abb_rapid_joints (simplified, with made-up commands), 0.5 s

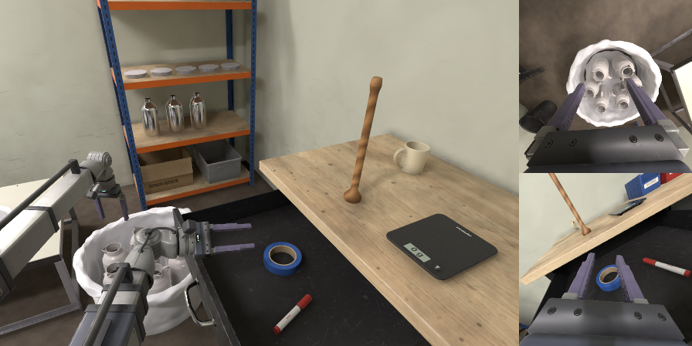R joints -19 29 23 -83 -75 -61, 611 -215 910, 56 -82 -12, -74 -44 -51, 40. L joints 16 156 186 0 -90 0, 764 375 700, 0 0 -100, -28 96 0, 80. Torso joints 449. Camera 32 -427 1461, 82 26 -51, 32 -95 2
T_ROB_R: MoveAbsJ [-19.3,28.9,23.4,-82.9,-74.8,-60.8], v10, fine, tool0;
T_ROB_R: g_MoveTo 40.4;
T_ROB_L: MoveAbsJ [16.1,155.9,186.4,0.2,-90.1,-0.1], v10, fine, tool0;
T_ROB_L: g_MoveTo 80.0;
Set_torso [448.8];

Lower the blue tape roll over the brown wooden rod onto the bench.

T_ROB_R: MoveAbsJ [-10.3,30.1,24.8,-69.4,-61.9,-86.4], v150, fine, tool0;
